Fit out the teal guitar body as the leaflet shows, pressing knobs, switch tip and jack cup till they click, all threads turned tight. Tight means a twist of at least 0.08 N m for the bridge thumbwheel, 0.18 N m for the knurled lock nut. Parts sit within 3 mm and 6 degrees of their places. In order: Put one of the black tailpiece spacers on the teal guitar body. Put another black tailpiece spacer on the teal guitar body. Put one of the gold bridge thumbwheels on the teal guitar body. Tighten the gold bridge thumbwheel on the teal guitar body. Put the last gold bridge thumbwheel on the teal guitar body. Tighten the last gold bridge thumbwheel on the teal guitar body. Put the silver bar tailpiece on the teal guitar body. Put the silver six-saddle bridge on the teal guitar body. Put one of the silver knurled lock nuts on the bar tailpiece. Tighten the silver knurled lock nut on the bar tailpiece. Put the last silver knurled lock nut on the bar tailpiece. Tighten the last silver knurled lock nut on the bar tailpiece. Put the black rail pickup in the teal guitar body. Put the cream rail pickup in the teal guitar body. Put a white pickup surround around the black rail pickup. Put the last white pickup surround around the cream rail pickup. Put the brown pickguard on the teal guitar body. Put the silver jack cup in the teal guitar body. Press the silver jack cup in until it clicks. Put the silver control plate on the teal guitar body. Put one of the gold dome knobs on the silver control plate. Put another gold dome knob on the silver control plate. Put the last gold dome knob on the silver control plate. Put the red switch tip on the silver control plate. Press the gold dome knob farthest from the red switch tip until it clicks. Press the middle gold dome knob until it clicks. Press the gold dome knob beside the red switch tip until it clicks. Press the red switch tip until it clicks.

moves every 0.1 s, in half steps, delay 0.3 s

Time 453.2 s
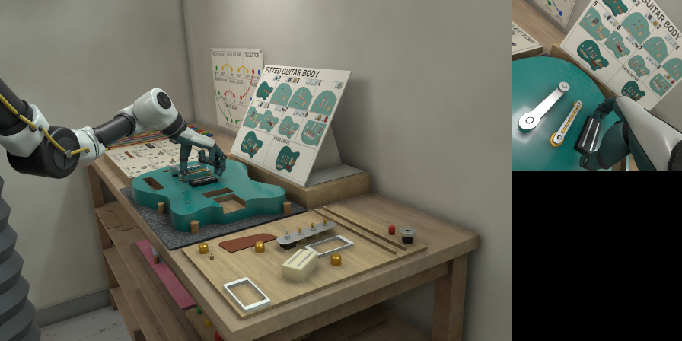C516 R462586537502600499588499547075t515500625i524590626m506592626r490541557l478541552e401545455

Rr500500504l500500502
R503494488500502500500t500511500i500489500m500488500r500500503l500500504
R511488470500508500500
R525484443500516500500t500511500i500490500m500488500
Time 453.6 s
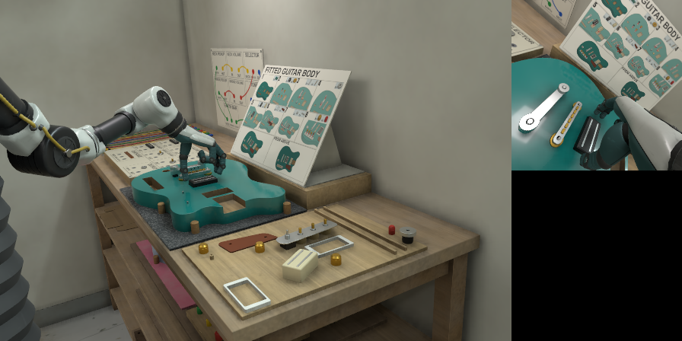C516 R462586537502600499588499547075t515502625i524591626m506592626r490540564l478540556e402545456

R537486420500522500500t500508500
R546490405500528500500t500503500i500496500m500496500
R550492397500530500500t500503500
R549492399500530500500m500497499
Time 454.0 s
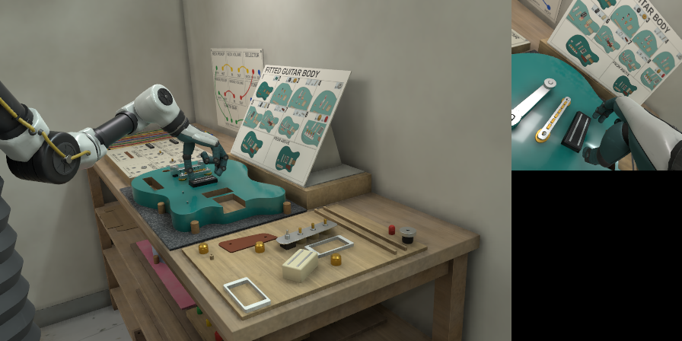C516 R466584530501600499592499540051t515513625i524580626m506579626r490540566l478539560e403547452

R549494399500528500500t500508499i500495499m500496499r500500498l501500498
R549494399500530500500t500501500i500499500m500501500r501500500l501500500
R548496396500530500500m500502500r500500501
R548496396500530500500i500502500r500500501
